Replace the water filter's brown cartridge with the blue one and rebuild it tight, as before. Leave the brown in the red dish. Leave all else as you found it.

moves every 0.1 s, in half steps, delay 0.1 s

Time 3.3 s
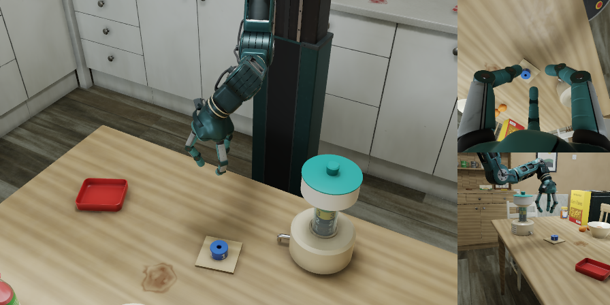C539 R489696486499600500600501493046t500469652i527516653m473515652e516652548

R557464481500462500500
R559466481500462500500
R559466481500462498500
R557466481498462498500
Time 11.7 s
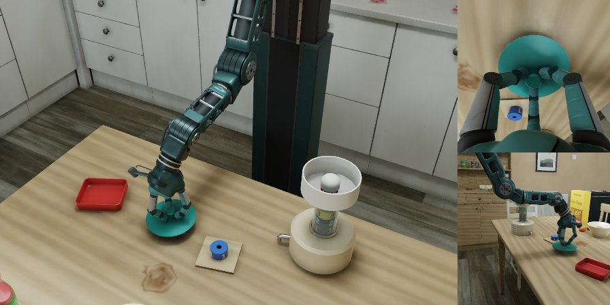C539 R456739484501600501575499566023t500480652i517510652m482510652e502666551

R498520500i487491494m512492494
R500510498i487491493m512492494
Ri487491493m512492494
Ri487491493m512492494
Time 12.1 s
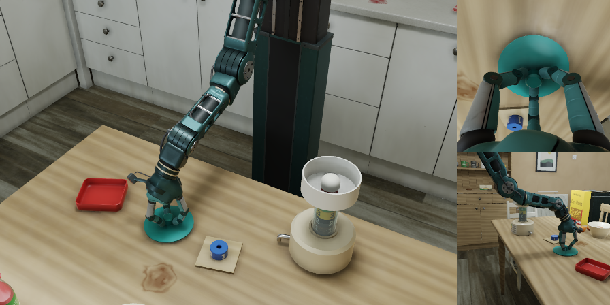C539 R455744484500600500576500565023t500480652i517510653m482510652e501665549

Ri487491493m512492494
Rt500508497i490493495m509494496
Rt500503499i497498499m503498499
R500498500t500499500i501500500m499500500
Rt500499500i501501500
R500496500t500498500i501501500m499501500
R500478500t500498500i502501500m498501500
R502456500t500495500i506503500m495503500
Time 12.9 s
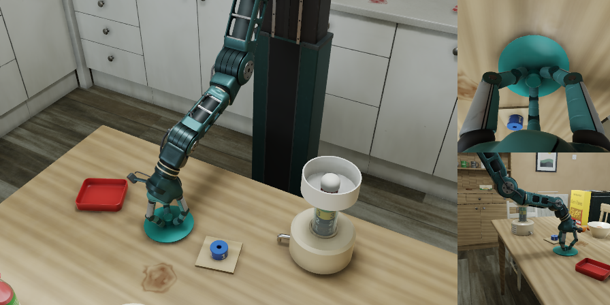C539 R455744484500600501576500566027t500478652i519511653m481511652e501665549

R515446497498496500500t500489500i510506500m491505500
R532446492500492500500m492505500
R553440488500488500500
R571432483500486498500
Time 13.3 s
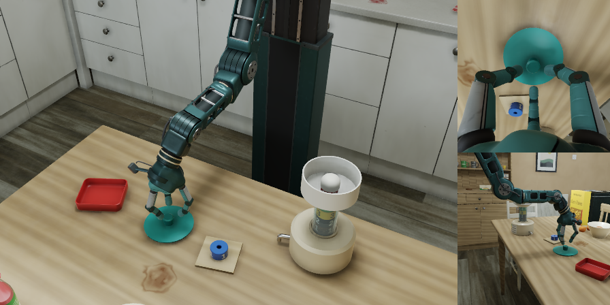C539 R458733483499600500574501568046t500468653i527516653m473516653e504667552

R577430481502486498500t500499500i501501499
R577432481502486498500
R577432481500486500500
R579432481500486500500
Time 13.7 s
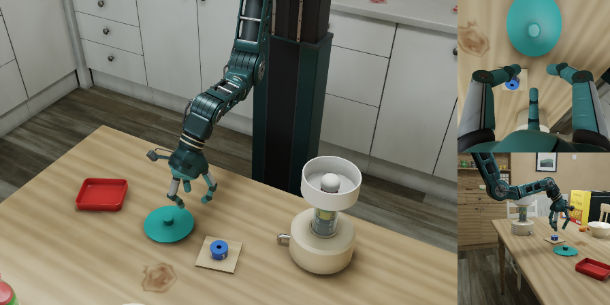C539 R474718480500600500566500575051t500466653i529517652m471517653e510669554

R579432481500486498500
R579432481500486498500
R579432481500486498500
R577432481500486498500
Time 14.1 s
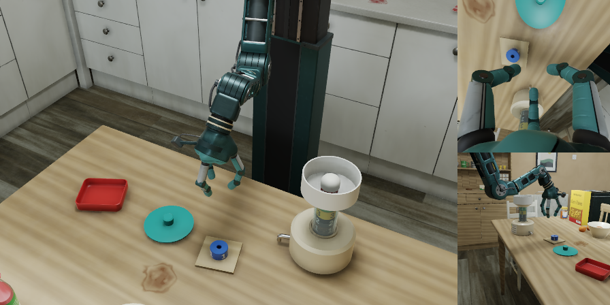C539 R492703476499600500558501582052t500466653i530517652m471517653e515668551

R577432481502486498500
R577432481502486500500
R579432481500484500500
R581434481500484498500
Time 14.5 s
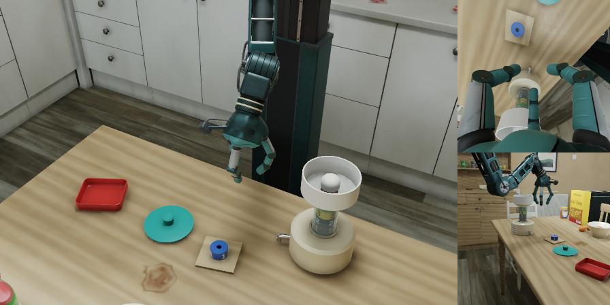C539 R509688472499600500549500587052t500466653i530517652m471517653e520665543

R585442480500486498500
R592454478500486500500
R596474476500486500500
R598492477500486498500
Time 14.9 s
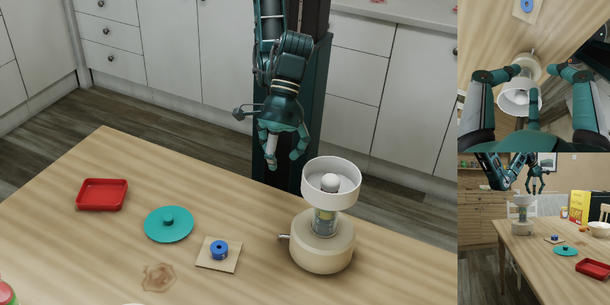C539 R527676467500600500539501592052t500466653i530517652m471517653e528660535

R598510477500486498500
R592520478500486500500
R571520483500488500500
R547516491
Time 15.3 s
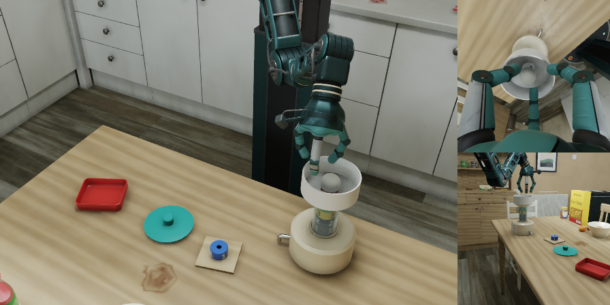C539 R548677462499600500529500596052t500466653i530517652m471517653e537656531

R523508496498496498500
R507502497
R498500500
hold
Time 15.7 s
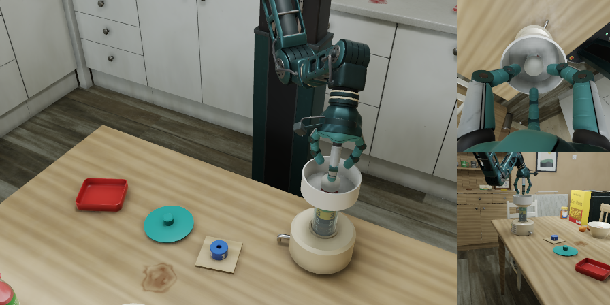C539 R555679461500600500525500597052t500466653i530517652m471517653e540655531

hold
hold
R500522500
R500542500
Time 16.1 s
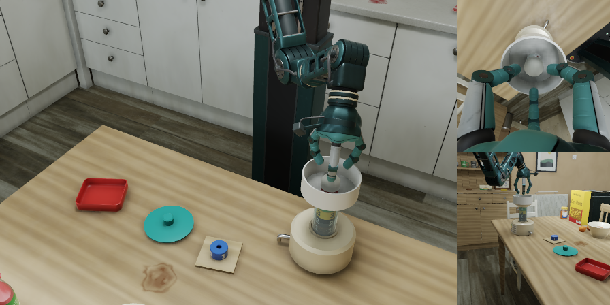C539 R555680461500600500525500597052t500466653i530517652m471517653e540655531

R498550502
R498546502
R500530500
hold
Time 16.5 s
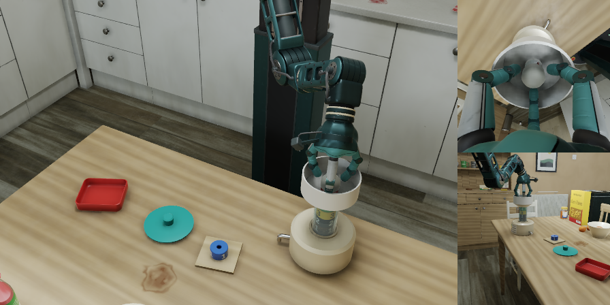C539 R555690461500600500525500597052t500466653i530517652m471517653e538658535

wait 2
Rt500505500i496498500m504497500
hold
Rt500505500i496498500m504497500
Rt500505500i496498500m505497500
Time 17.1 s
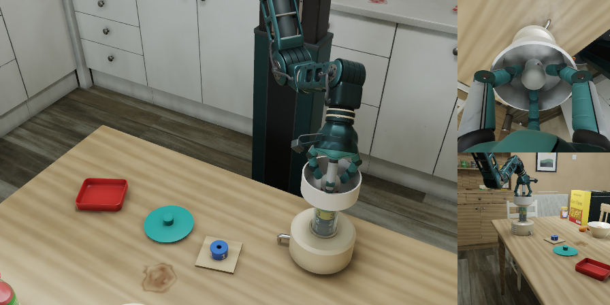C539 R555690461500600500525500597045t500470653i527516652m473515653e538658535

Rt500502500i496498500m501500500
Ri500500501m501499499
Rt500508497i491495497m511494496
Rt500515494i484491492m518489491
R500496502t500515494i483490492m519489492
R500488502
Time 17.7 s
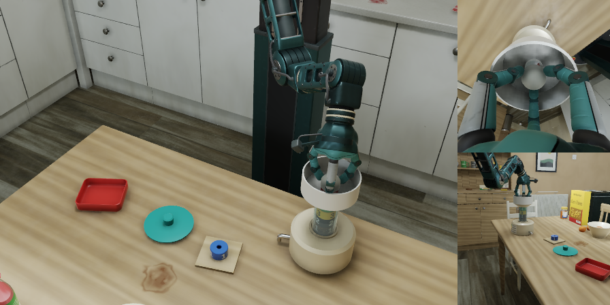C539 R555690461500600500525500597039t500473652i524514652m476514652e538658535

R500482500t500515494i483490492m519489491
R500476502t500517493i481489490m521487489
R500480502t500514495i484491493m518490492
R500482500
